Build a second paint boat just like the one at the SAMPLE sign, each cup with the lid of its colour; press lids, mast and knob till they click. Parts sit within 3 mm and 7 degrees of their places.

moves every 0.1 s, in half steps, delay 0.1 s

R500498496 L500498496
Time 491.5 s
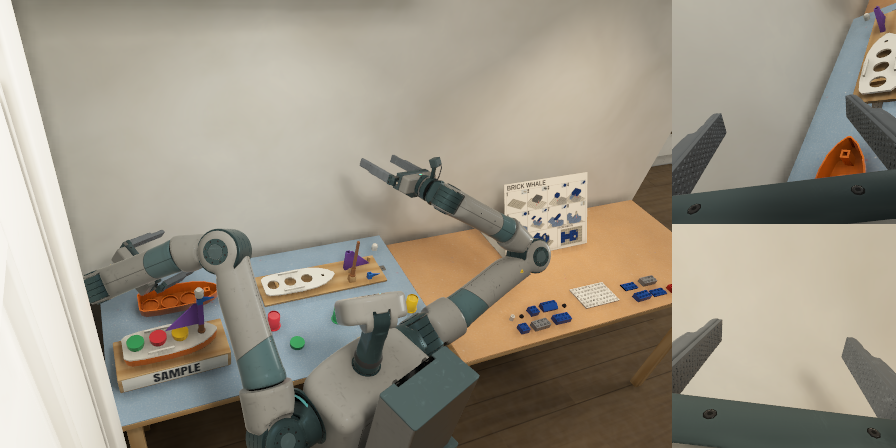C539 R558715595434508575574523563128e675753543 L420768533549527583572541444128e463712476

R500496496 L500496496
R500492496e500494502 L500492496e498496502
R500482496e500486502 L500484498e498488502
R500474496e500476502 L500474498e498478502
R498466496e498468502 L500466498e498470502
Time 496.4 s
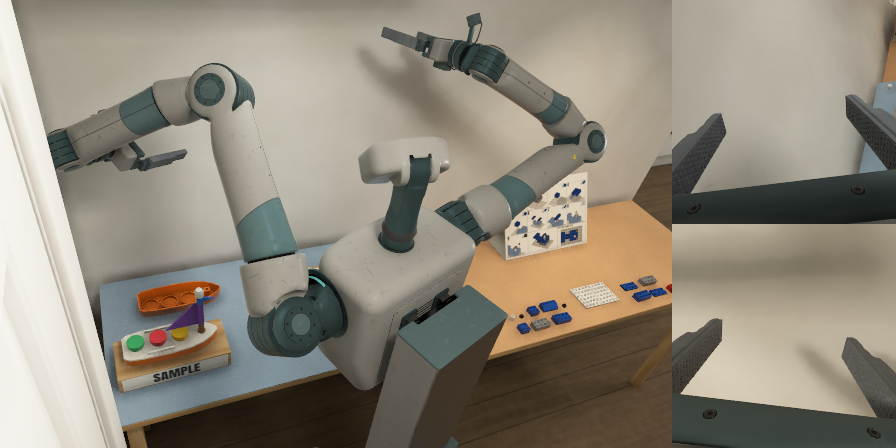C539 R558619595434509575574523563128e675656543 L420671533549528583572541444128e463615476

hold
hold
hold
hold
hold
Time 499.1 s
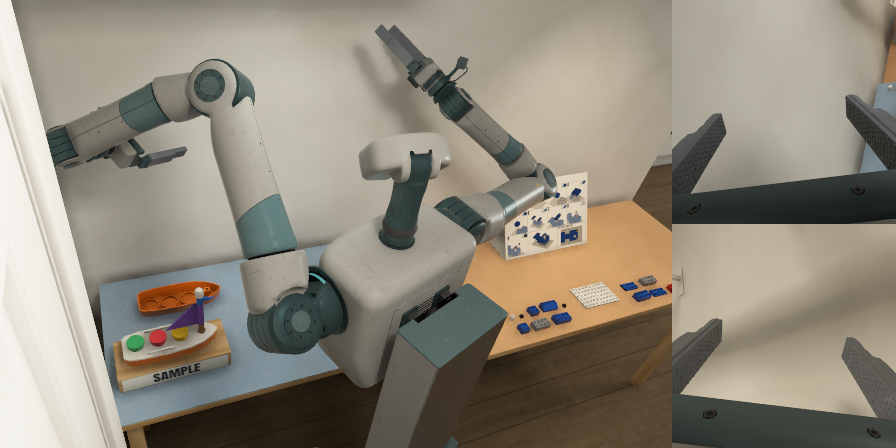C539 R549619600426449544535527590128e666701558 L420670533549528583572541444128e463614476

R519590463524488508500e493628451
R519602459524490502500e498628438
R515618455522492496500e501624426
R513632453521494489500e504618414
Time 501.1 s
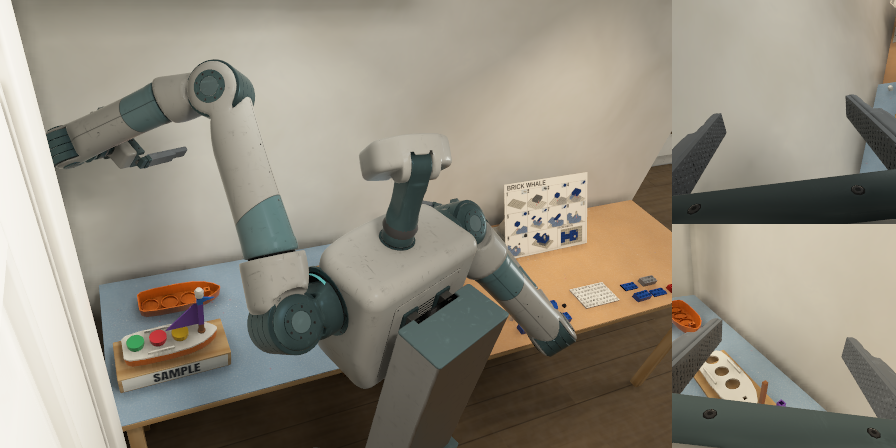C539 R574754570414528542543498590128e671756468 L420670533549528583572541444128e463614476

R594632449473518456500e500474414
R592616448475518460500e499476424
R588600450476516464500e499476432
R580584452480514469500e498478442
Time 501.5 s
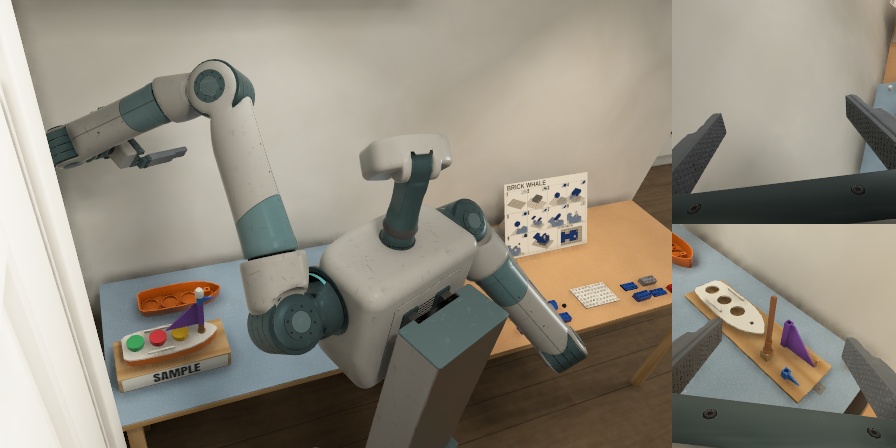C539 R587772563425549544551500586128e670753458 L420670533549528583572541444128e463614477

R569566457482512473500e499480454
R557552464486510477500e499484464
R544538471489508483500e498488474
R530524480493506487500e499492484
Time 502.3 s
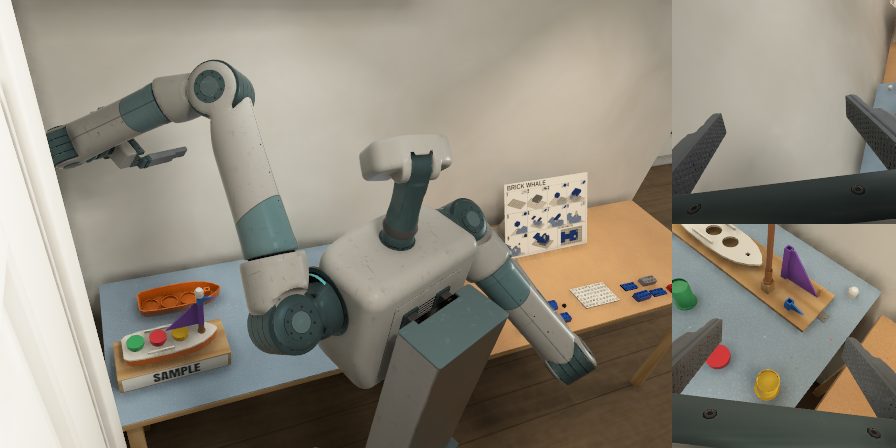C539 R600785555440567543558500582128e670748447 L420670533549528583572541444128e463614476

hold
hold
hold
R500496496
R500496494
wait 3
R502518494500506500460e467528482
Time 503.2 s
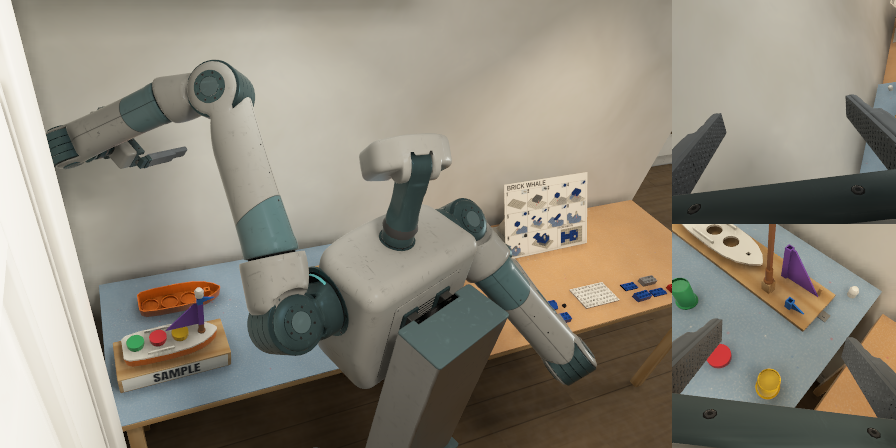C539 R600785555440567543558500582128e670748446 L420670533549528583572541444128e463614476

R505540490500514500460e431552457
R507572482500526500460e395566430
R510594479500534500463e378562415
R510608475498538500500
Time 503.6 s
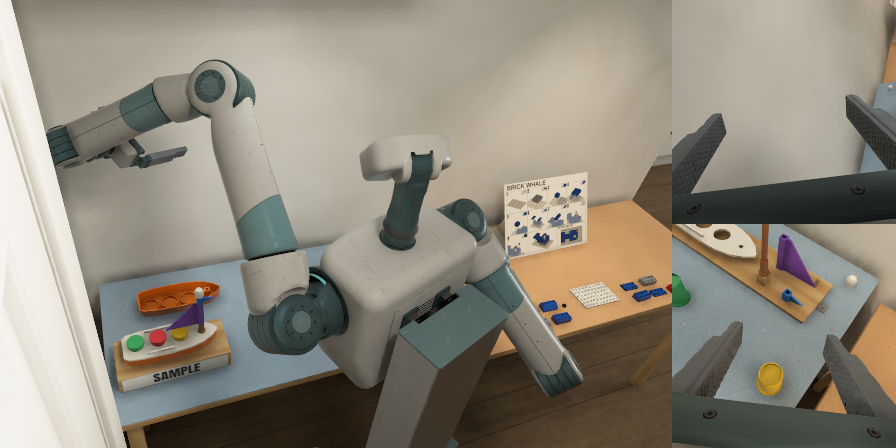C539 R601792553443567548564500577072e662754441 L420670534549528583572541444128e463614476

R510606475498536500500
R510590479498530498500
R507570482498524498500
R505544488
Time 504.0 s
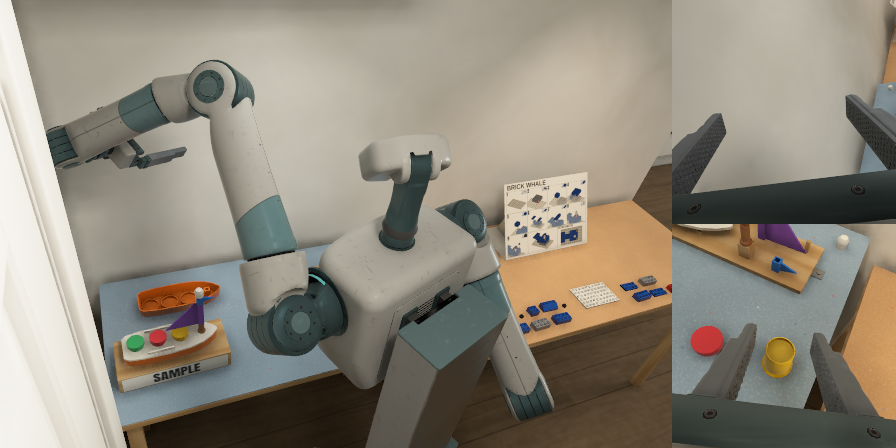C539 R603809550454567557578500562058e641762427 L419670533549528583572541444128e463614476

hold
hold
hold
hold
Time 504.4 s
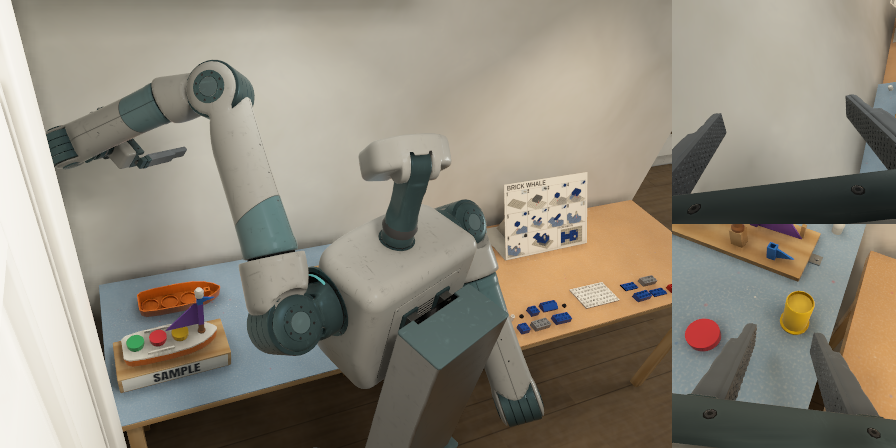C539 R603812549456568559580500560058e637763425 L420670533549528583572541444128e463614476

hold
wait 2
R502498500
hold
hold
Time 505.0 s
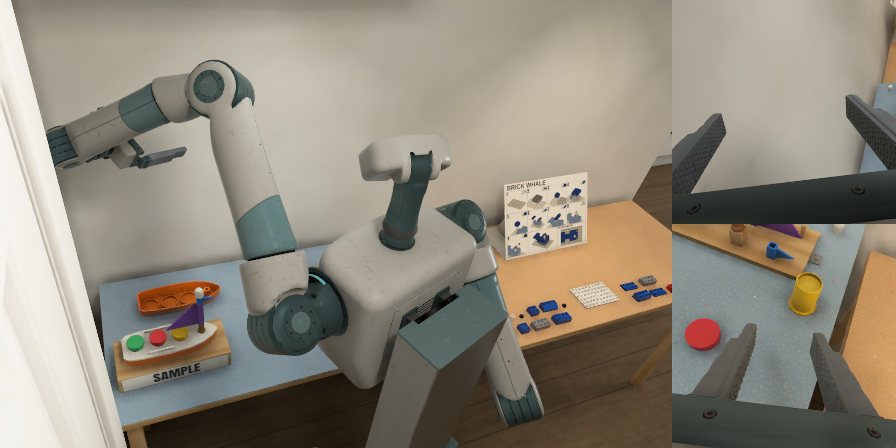C539 R603812549456568559580500560058e637763425 L420670533549528583572541444128e463614476

R497496516502498500500
R489494535502494500500
R477490563502490500500
R470488584502486502500
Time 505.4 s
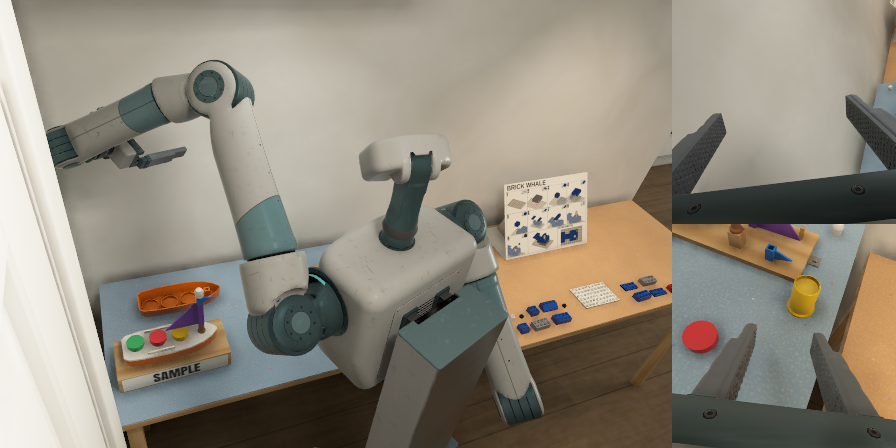C539 R602811552455568558579500561058e639765430 L420670533549527583572541444128e463614476

R467486594502486502500
R469488590502486502500
R477498571502490500500
R485512547500492500500
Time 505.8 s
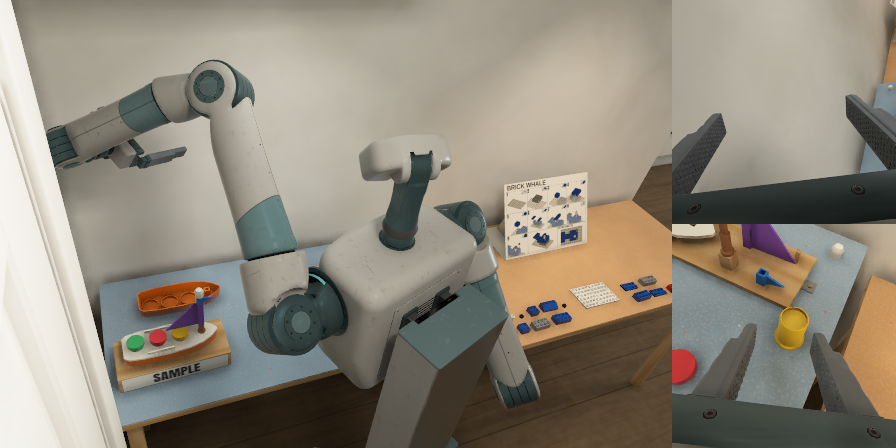C539 R598810565450567556575500566058e643770443 L420670533549528583572541444128e463614476

R490514523
hold
hold
hold
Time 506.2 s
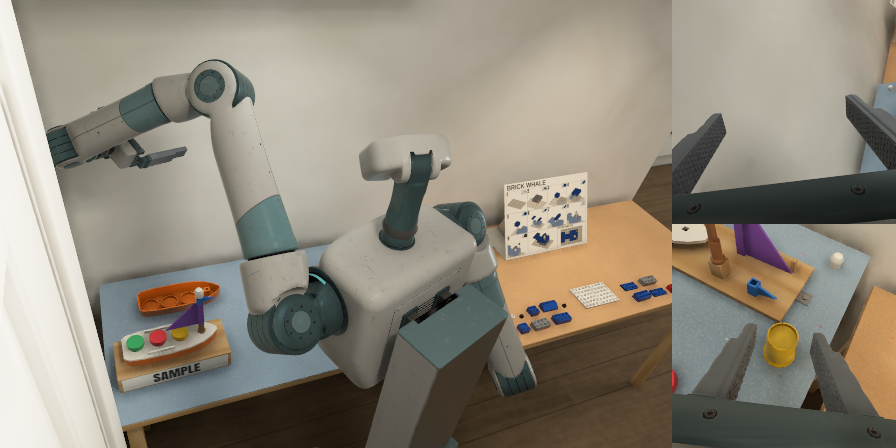C539 R596812571448567554573501569058e644773451 L420670533549528583572541444128e463614476

hold
R494514506502500500500
R485528513
R481540519
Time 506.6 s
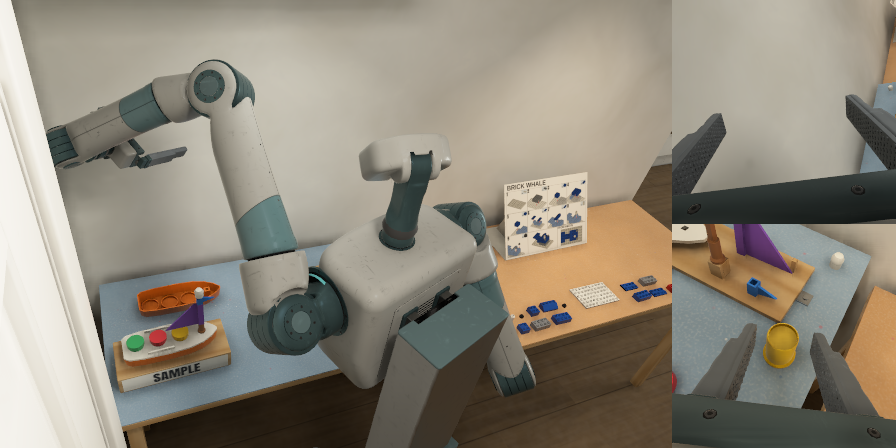C539 R595813571448567554573500569058e644773451 L420670533549528583572541444128e463614476

R481538519
R487528513
R492514505
hold
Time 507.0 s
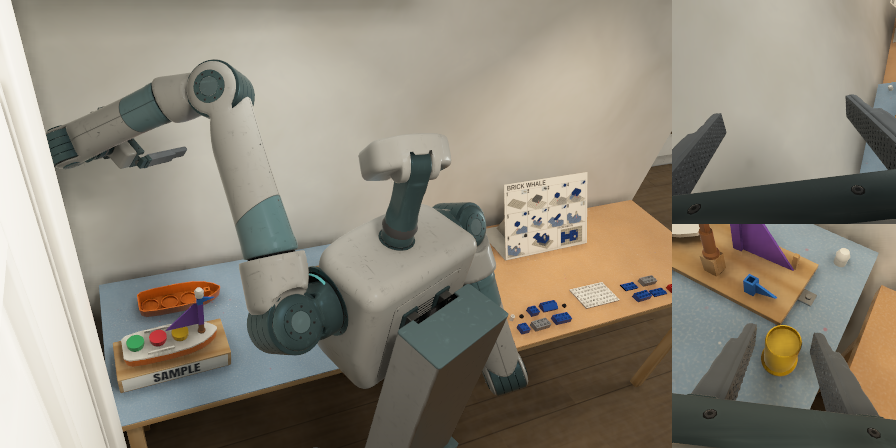C539 R592819575448566554572500569058e640776454 L420670533549528583572541444128e463614476

hold
hold
R500498498500500500467
hold
hold
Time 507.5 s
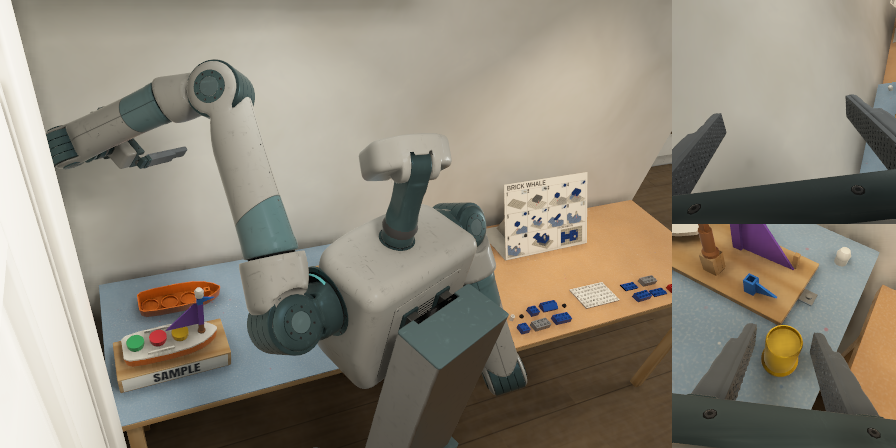C539 R592819574448566554573500569040e640776454 L420670533549528583572541444128e463614476

hold
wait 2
R500470498
R500440498
R500400498
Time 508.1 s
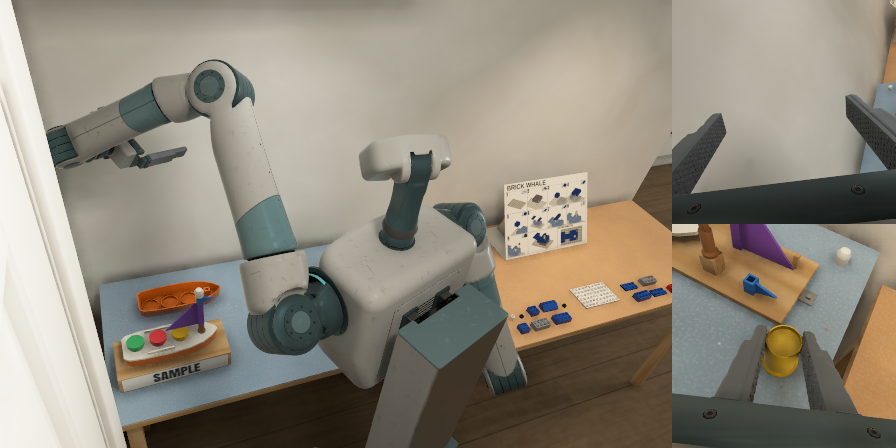C539 R592819574448566554573500569037e640776454 L420670533549528583572541444128e463614476

R492378493500498500500e525492522
R463378483502492500500e520496528
R428396469502484500500e506504532
R391432456502476500500
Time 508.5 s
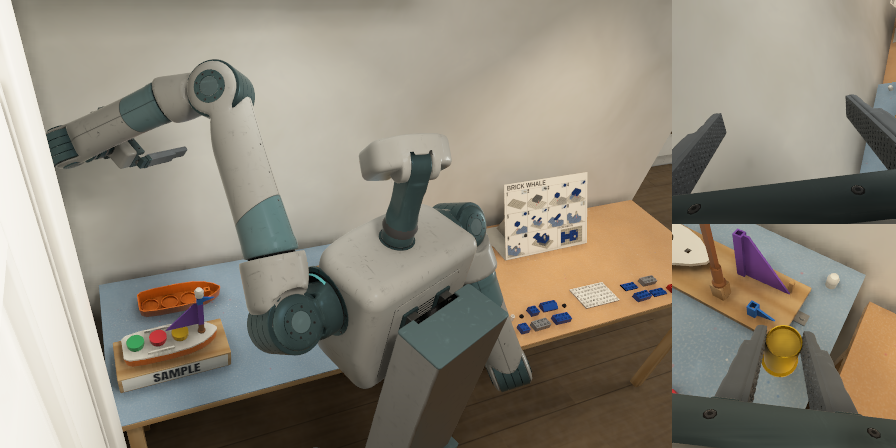C539 R590800574448566553571500570037e644775458 L420670533549528583572541444128e463614476

R367462446500472500500
R353482449500468502500
R349490455500466502500
R346492461500466502500
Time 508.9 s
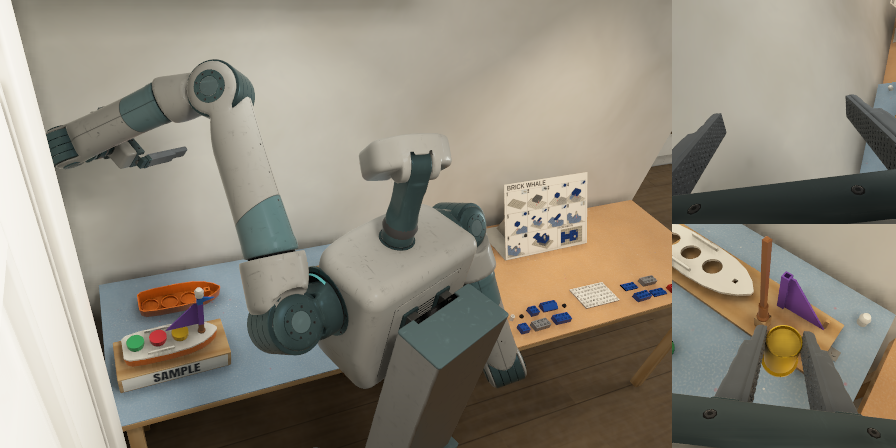C539 R570794566441566546561500580037e639779463 L420670533549528583572541444128e463614476

R346494461500466500500
R347494457500468500500
R349494449500468500500
R354494437500468500500e417534544
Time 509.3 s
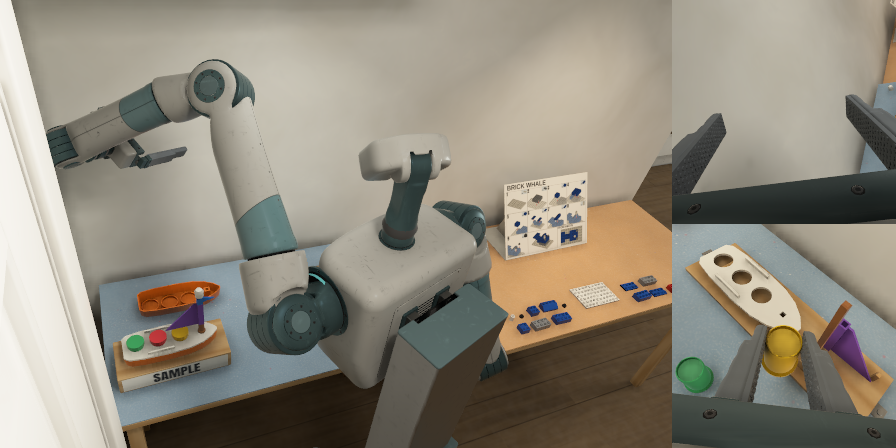C539 R548793562434566536547499588037e632783471 L420670533549528583572541444128e463614476

R359494430500468502500
R361494426500468502500
R359494428500468500500
R356494440498468500500
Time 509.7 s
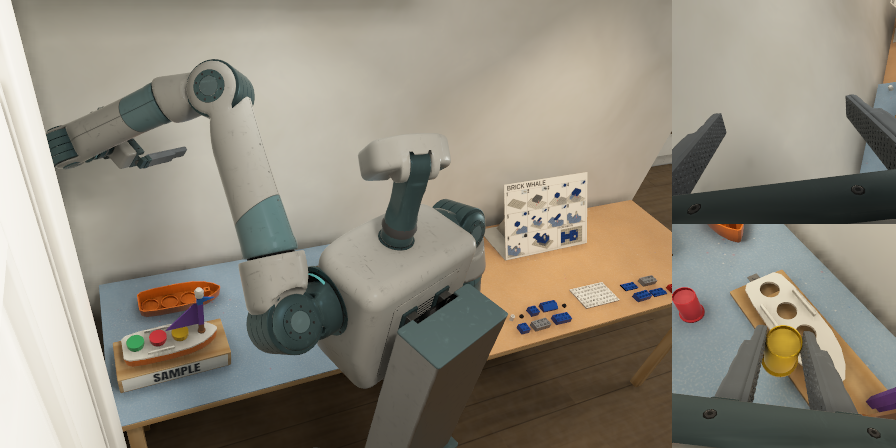C539 R523793551428566523530500595037e616789478 L420670533549528583572541444128e463614476

R351494453498468500500e391520560
R348494465498468500500e383514570
R348494473500468500500e379508572
R347494479500468500500e380502578
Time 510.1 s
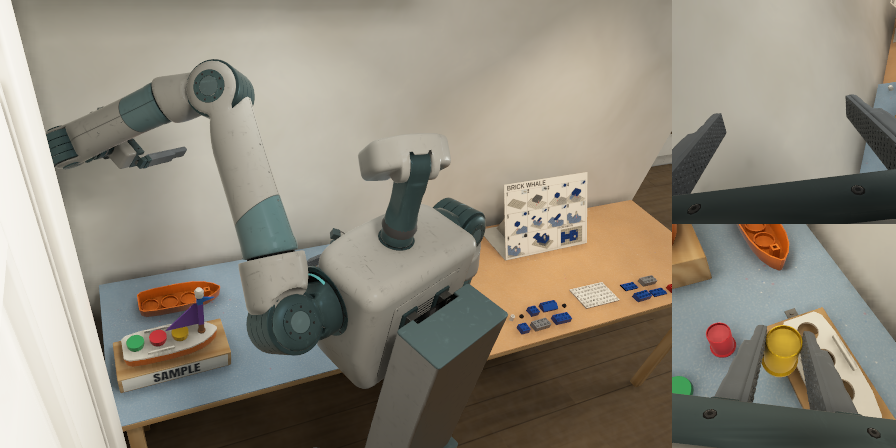C539 R499793544426566510513500599037e599791487 L419670533549528583572541444128e463614476

R347492483500466502500e378494577
R348492489500468502500
R348492493500468502500
R348494497500468500500
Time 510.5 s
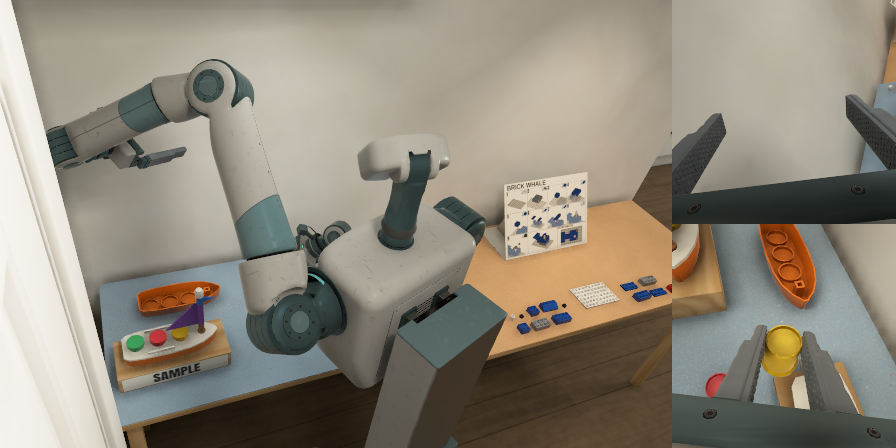C539 R475792541425566496495500600037e580790499 L419670533549528583572541444128e463614476

R348494499500468500500e374462577
R350494501500468500500e372454573
R350494501500470500500e371444567
R350492501500470502500e373436567
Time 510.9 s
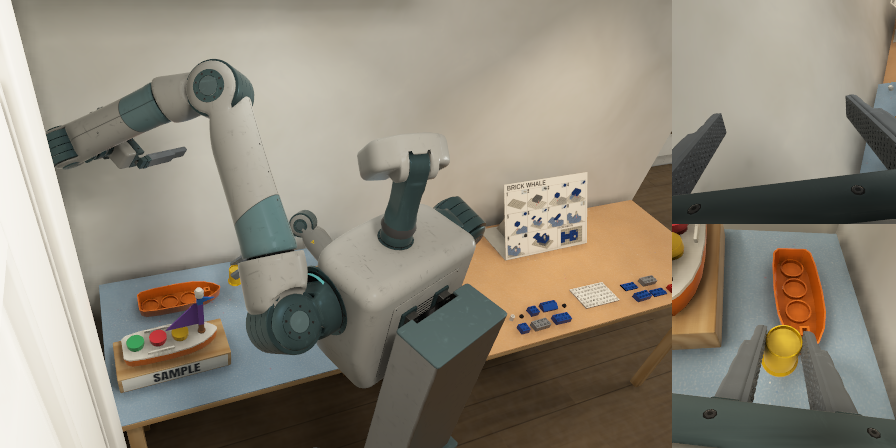C539 R451792541427566483478501597037e561784511 L419670533549528583572541444128e463614476

R352496501502470502500e375428563
R366520500502472502500e388430552
R386552502502476500500e405436539
R424586501500484500500e441458518
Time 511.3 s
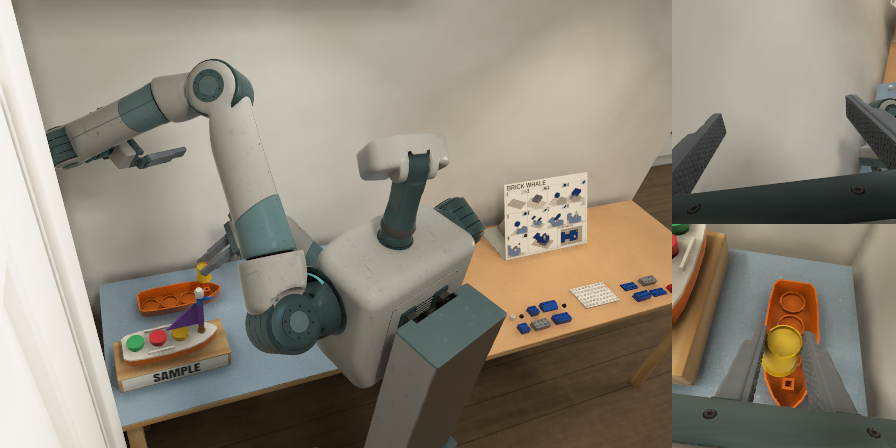C539 R428793541431566471462500592037e543773520 L419670533549527583572541444128e463614476

R462604501e470480504
R488598501
R502578502
R504548500
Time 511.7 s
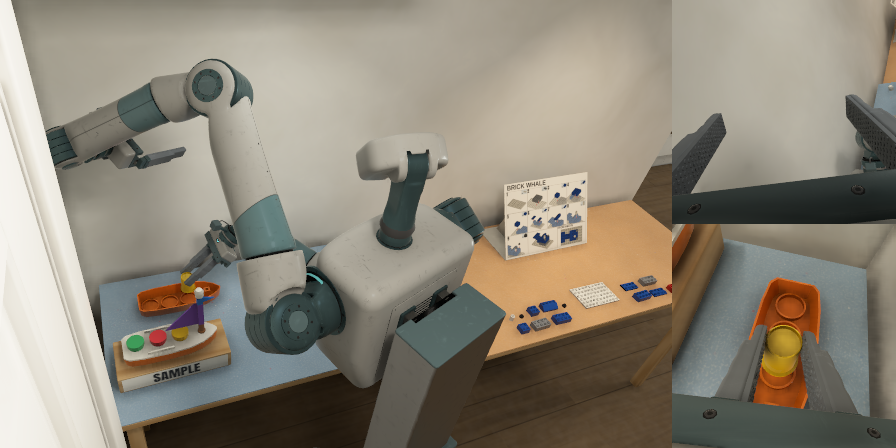C539 R420806541433566467456501590037e539771520 L419670533549527583572541444128e463614476

R504524500
hold
hold
hold
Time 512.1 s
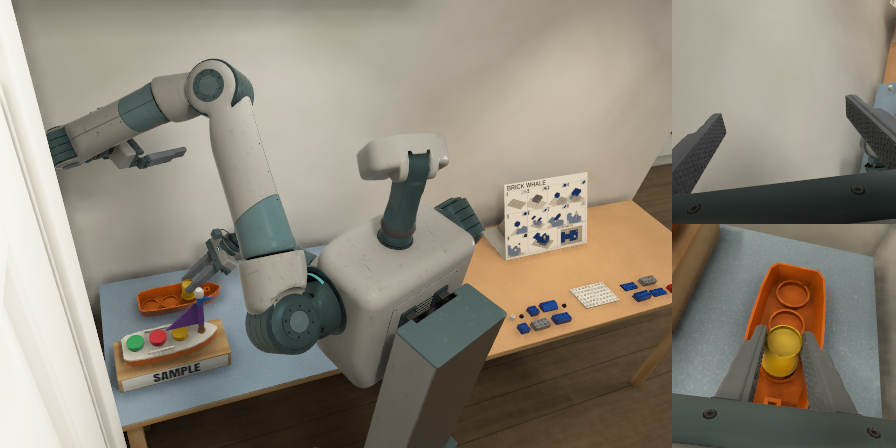C539 R420812541433566468457500590037e540771520 L419670533549527583572541444128e463614476

hold
hold
hold
R504498500
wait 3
R502504500
R502508500
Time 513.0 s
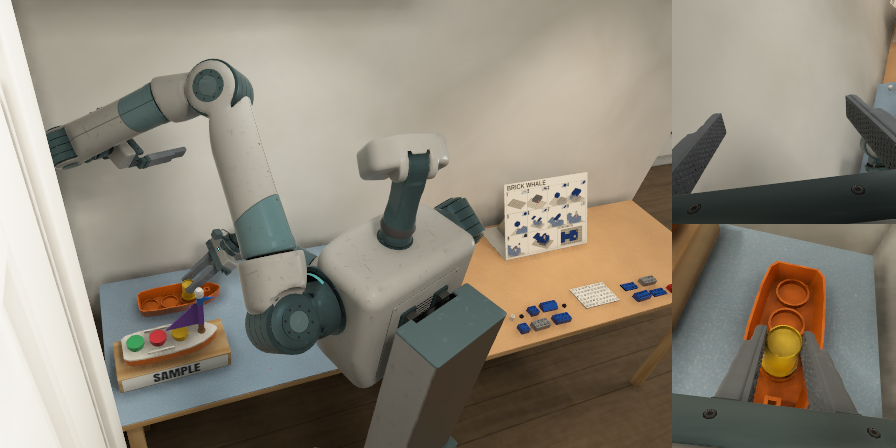C539 R421813541433566468457500590037e540771520 L419670533549527583572541444128e463614476

R500512500
R500512500502502502500
R500514498
R502514498
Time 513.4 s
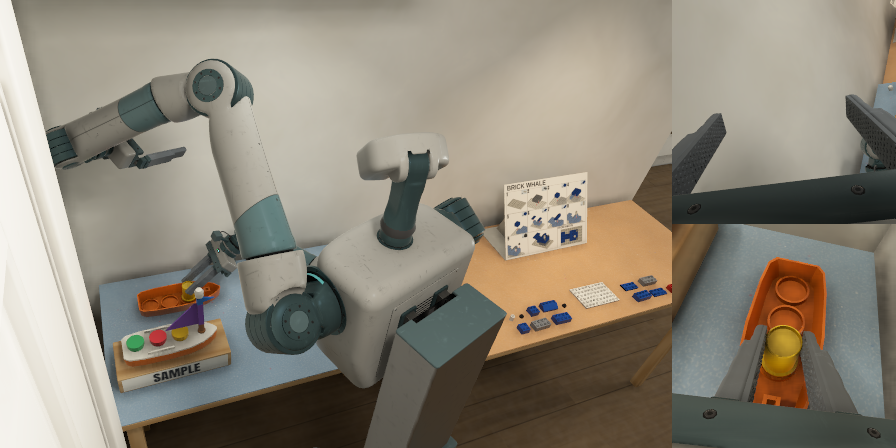C539 R420815542432566468457500591037e540771520 L419670533549527583572541444128e463614476

R502514498500500500500
R502512498
R502510500
hold
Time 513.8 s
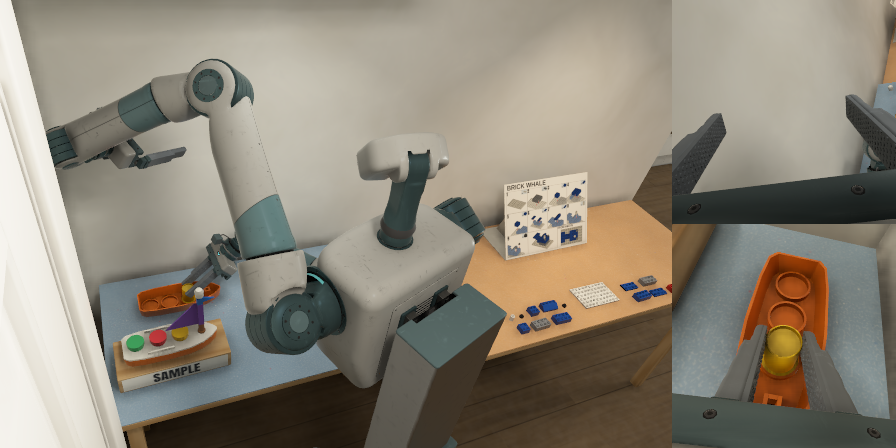C539 R420817542432566468457500591037e540771520 L419670533549527583572541444128e463614476

hold
hold
R504502498502500500511
hold
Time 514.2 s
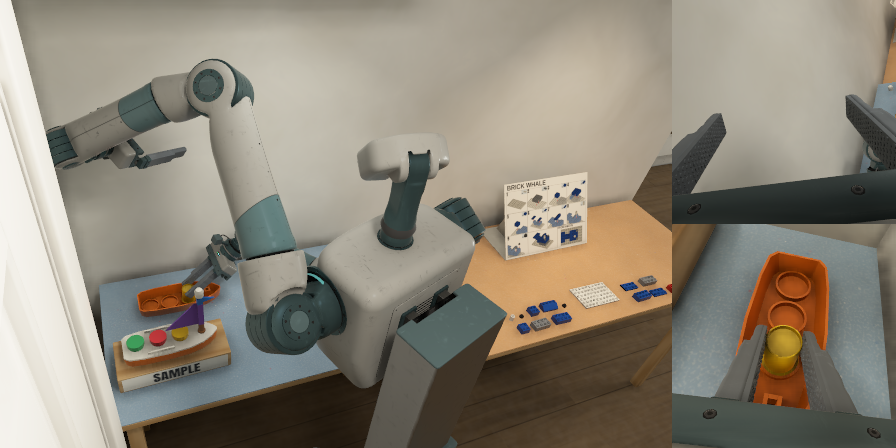C539 R420818542432566468457500591048e540771520 L419670533549527583572541444128e463614476

R502500498
R502496500500500500500
R506492500
R516472505
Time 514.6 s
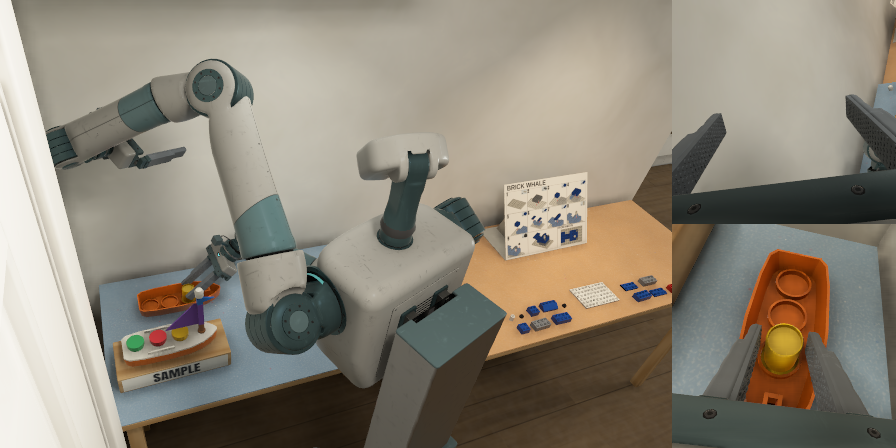C539 R420818542432566468457500590048e540771520 L419670533549527583572541444128e463614476

R535454509500502500500e522512504
R568448507500504500500e551530492
R598454499500508500500
R627468493500512500500
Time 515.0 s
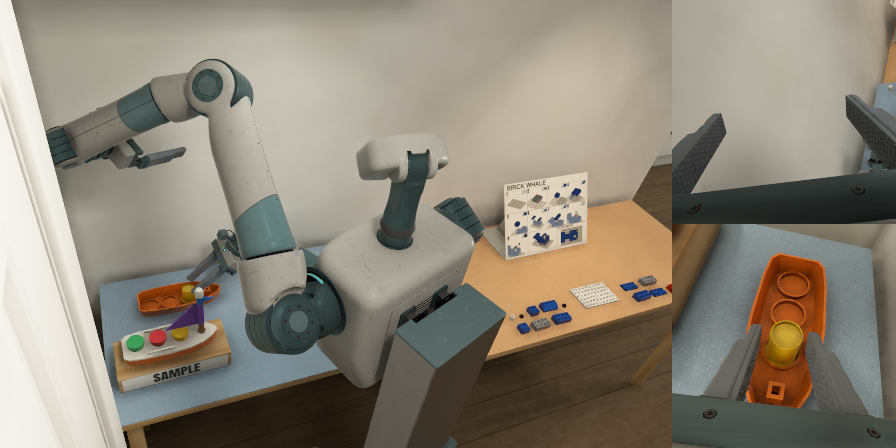C539 R428811543432566470459499591048e547776518 L419670533549527583572541444128e463614476

R643482490500516500510
R651492487498516500500e630558451
R653496485498516500500e630552447
R655498485498516500500e630542443
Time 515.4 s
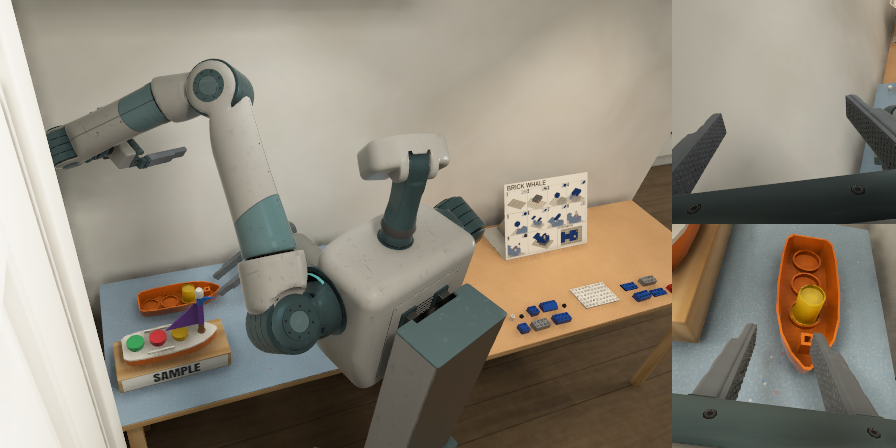C539 R448809542429566475467499594058e562783513 L420670533549527583572541443128e463614476

R655500485500516500500e632534443
R657500485500516500500e634526443
R655500485500516500500e635518441
R657498487498516500500e635510441
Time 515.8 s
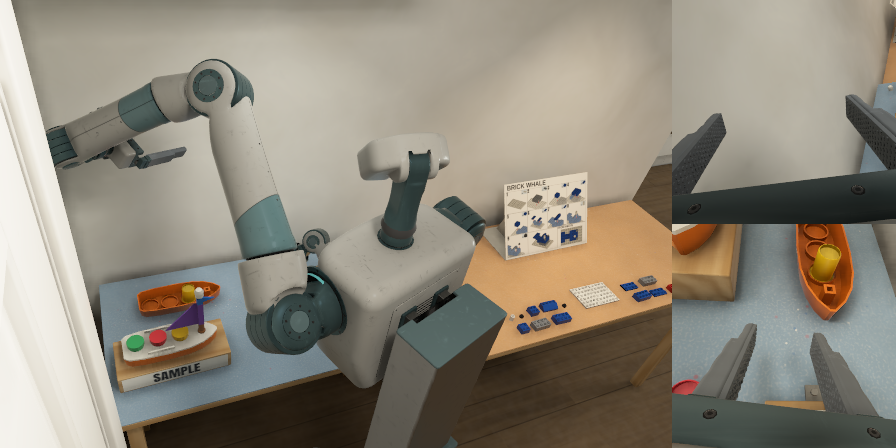C539 R475809539427567483476499597058e588790502 L419670533549527583572541443128e463614476

R655498487498516500500e635502437
R655498487498516500500e635494435
R655500487500516500500e635486431
R655498485500516500500e635478429
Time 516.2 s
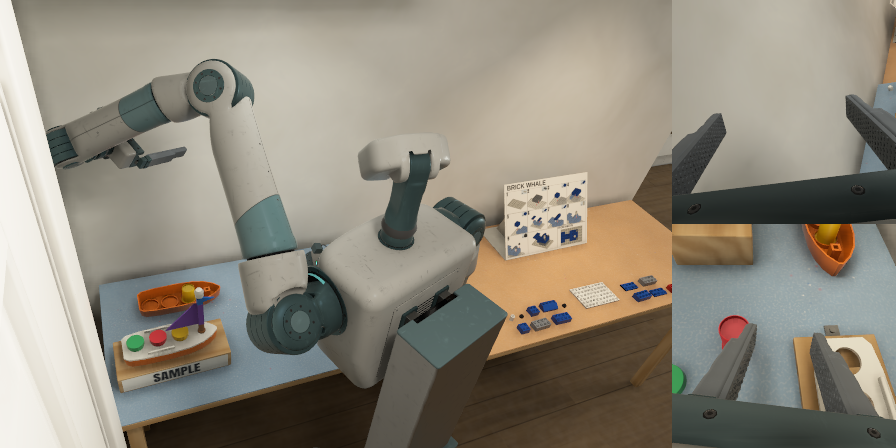C539 R499809538426566489485500599058e610790491 L420670533549528583572541443128e463614476

R655498485500516500500e634468425
R653498485500516500500e632460423
R651498487500516500500e628450421
R649500487500516500500e622444423
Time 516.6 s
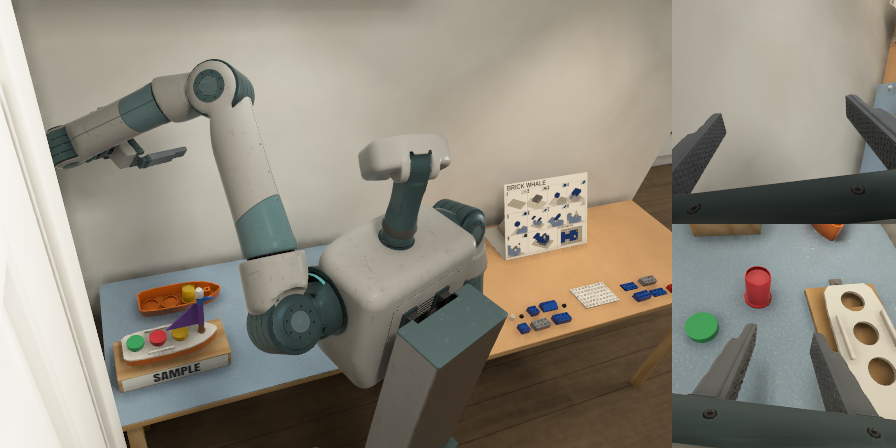C539 R523809536425566496494500600058e631784479 L420670533549528583572541443128e463614476

R639502488500514500500e610442426
R611512490500512500500
R577518493500508500500
R542518495
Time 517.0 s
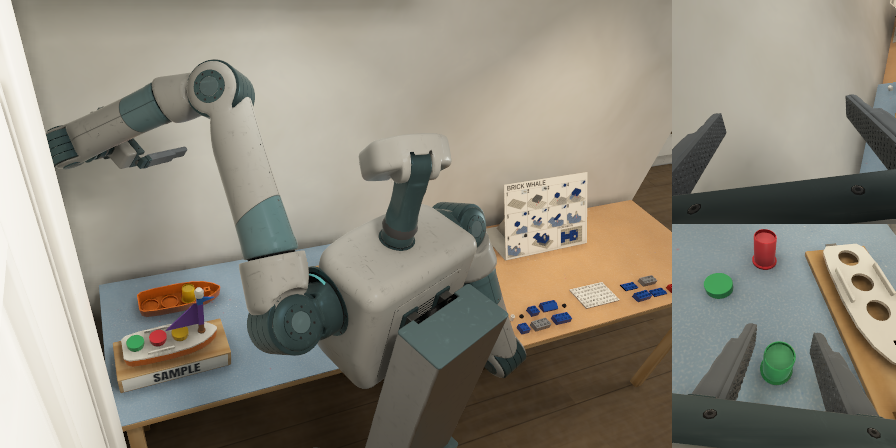C539 R542810534425566501501500600058e646776468 L420670533549528583572541444128e463614476

hold
hold
hold
hold
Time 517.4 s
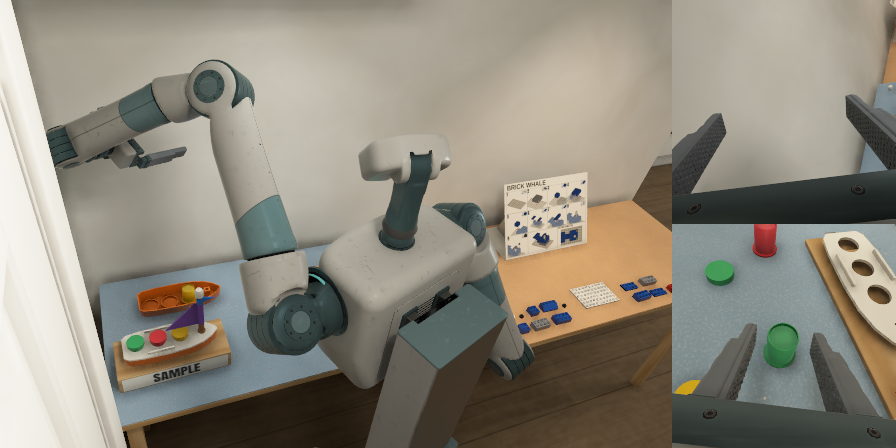C539 R545812534425566501502500600058e647775466 L420670533549528583572541444128e463614476

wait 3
R498500498
hold
R498500496
hold
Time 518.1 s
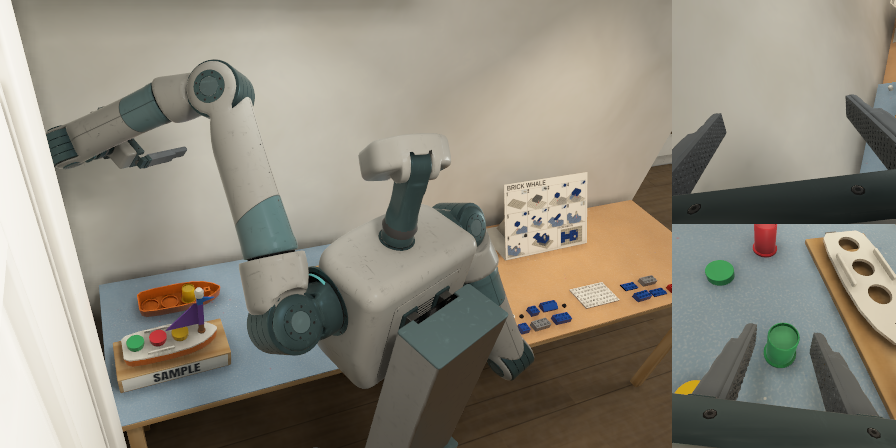C539 R544812534425566501502500600058e647775466 L420670533549528583572541444128e463614476

hold
R500498498
hold
Re506498506
Re534482529
Re564464557
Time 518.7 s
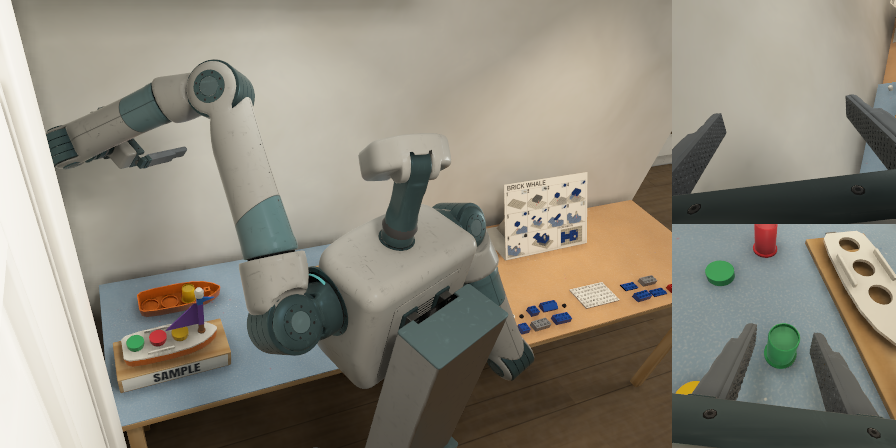C539 R544812534425566501502500600058e647775466 L420670533549528583572541444128e463614476

Re584448580
Re589440595
Re583436602
Re575434606
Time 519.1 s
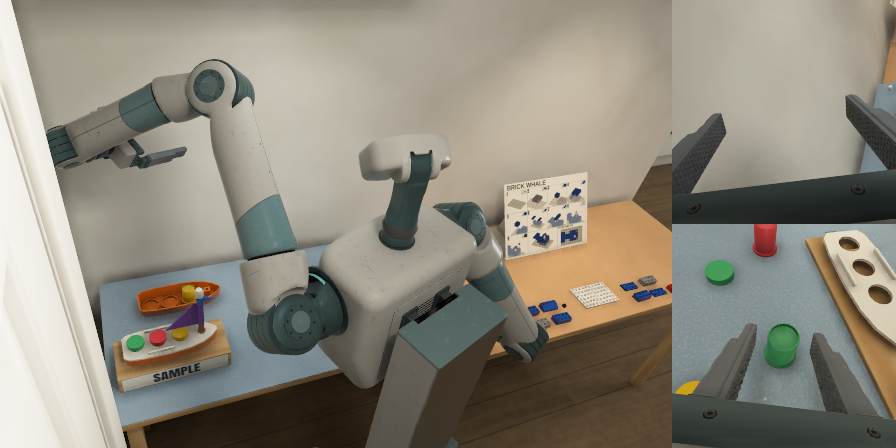C539 R544812534425567502502500600058e661766480 L420670533549528583572541444128e463614476

Re564432609
R500498496e554432608
Re544432609
Re536434607
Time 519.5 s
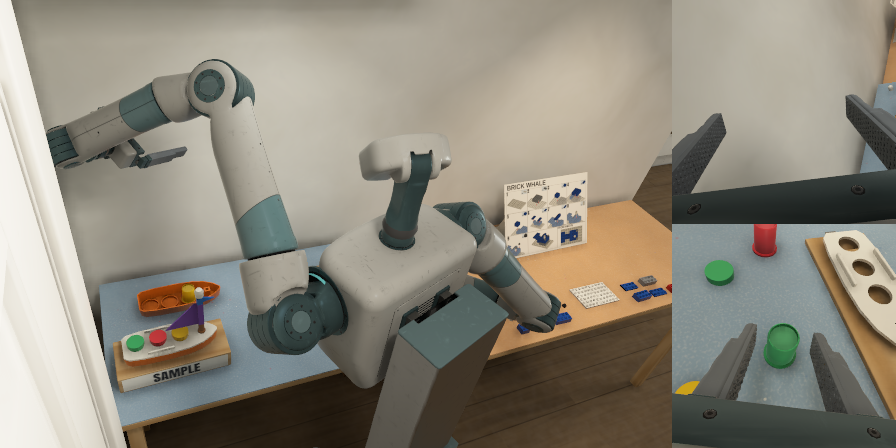C539 R544812534425567502502500600058e670756496 L420670533549528583572541444128e463614476

Re527436604
Re519440600
Re511444595
Re506448589
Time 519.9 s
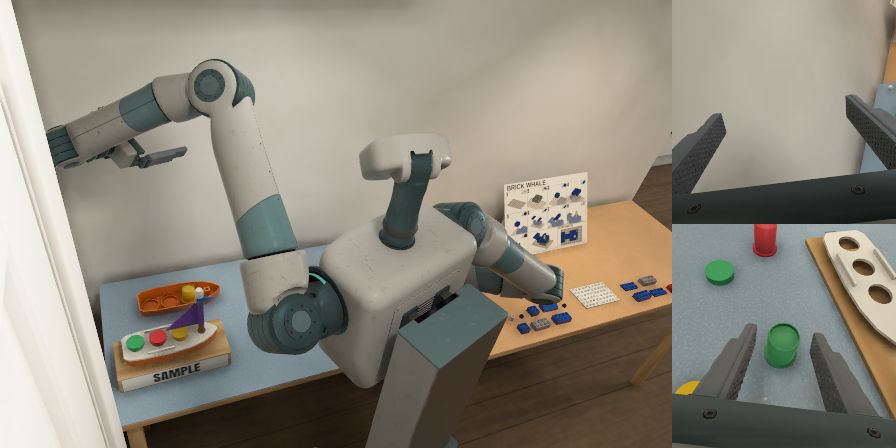C539 R544812534425566502503500600058e674746512 L420670533549528583572541444128e463614476

Re500450584
Re496454578
Re493456574
R502498496e494464560
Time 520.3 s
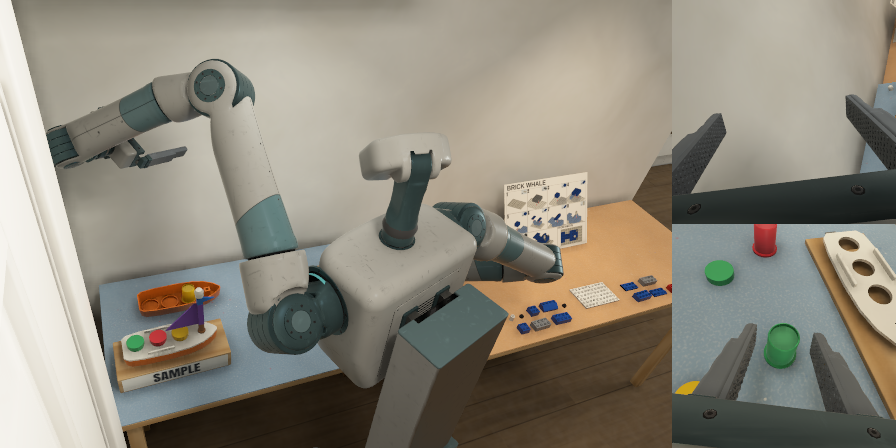C539 R544812534425566502503500600058e674739524 L420670533549528583572541444128e463614476

Re495476540
hold
R500498496
hold
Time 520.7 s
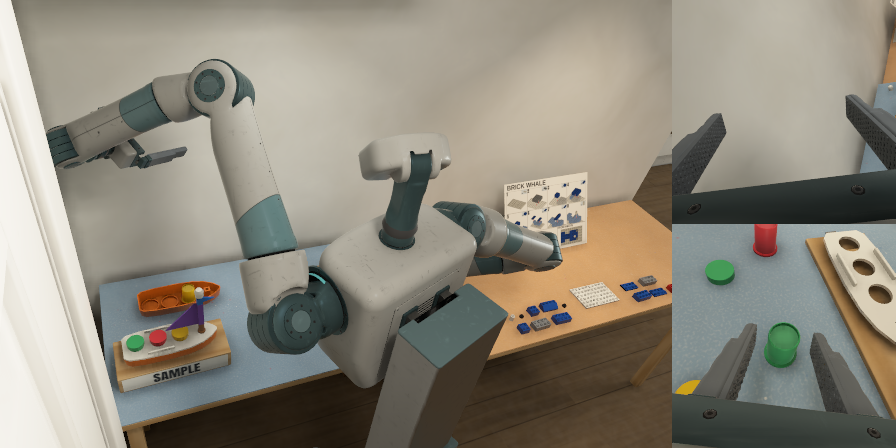C539 R544812534425566502502500600058e674736528 L420670533549528583572541444128e463614476

hold
hold
R488514499
R478528500e481544483
R470536500e474560470
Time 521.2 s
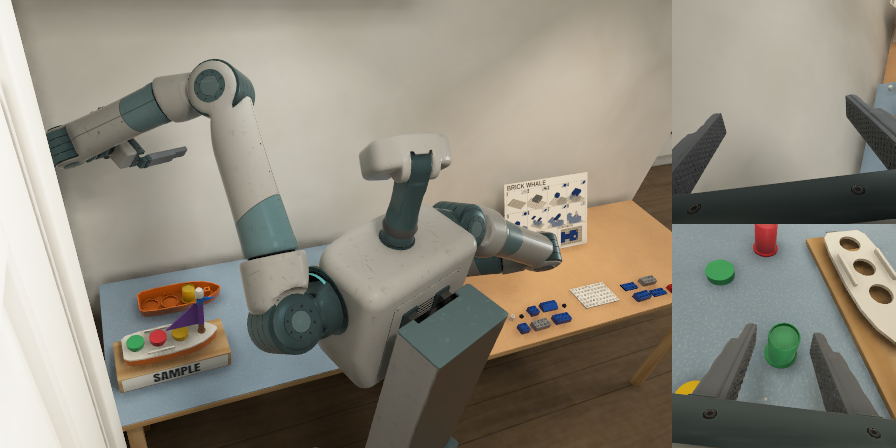C539 R543814534425566502502500600058e672738528 L420670533549528583572541444128e463614476

R472534500e476560466
R480524499e482542475
hold
hold
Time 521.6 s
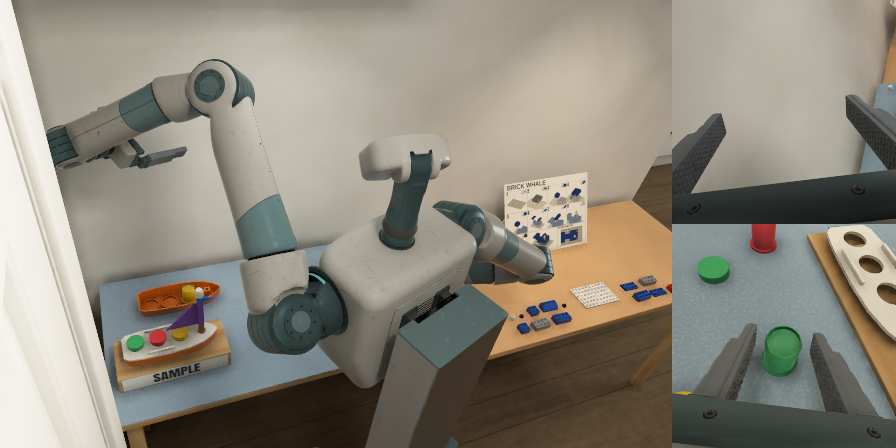C539 R539819534425566501502500600058e670746523 L420670533549528583572541444128e463614476

hold
R500498498
R500498498500500500468
hold
hold
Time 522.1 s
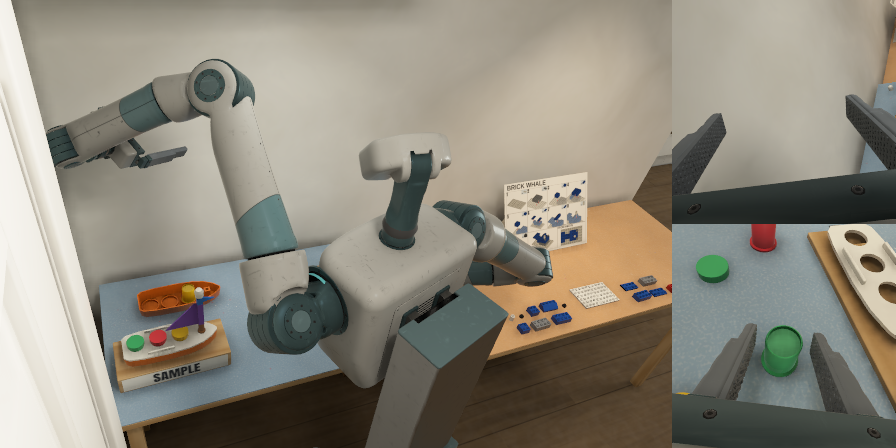C539 R539819534425566502502500600058e669746523 L420670533549528583572541444128e463614476

hold
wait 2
R500474498
R496446498
R480416497
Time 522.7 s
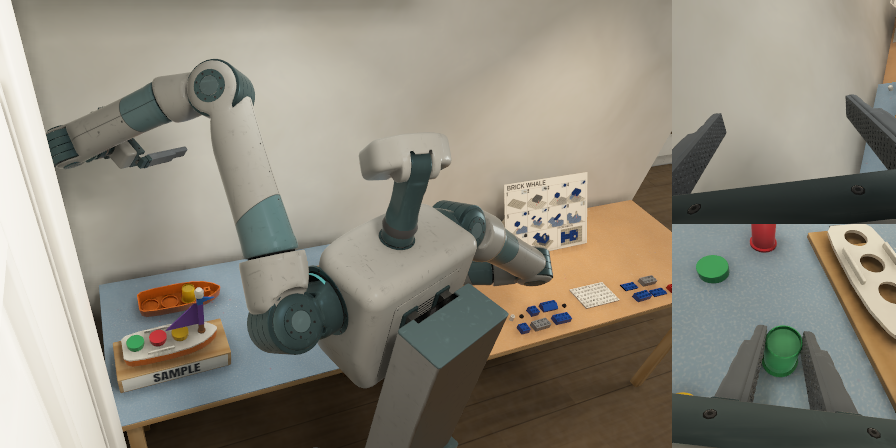C539 R539818534425566501502500600037e670745523 L420670533549528583572541444128e463614476

R458402495502498500500
R420418494502494502500
R390446494500492502500e409580534
R366472494500492500500e377602535
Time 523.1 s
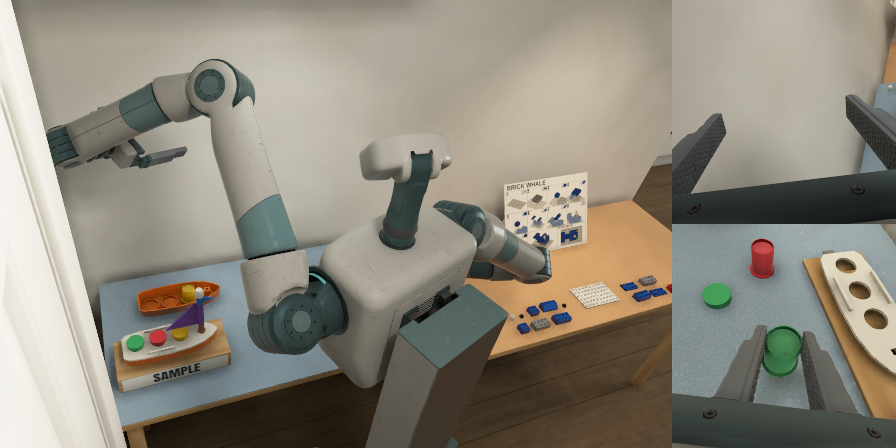C539 R532805534425566501501500600037e664750526 L420670533549528583572541444128e463614476

R356484494500492500500e357606532
R354490494500492500500e348600527
R354492494500490500500
R354492494500490500500
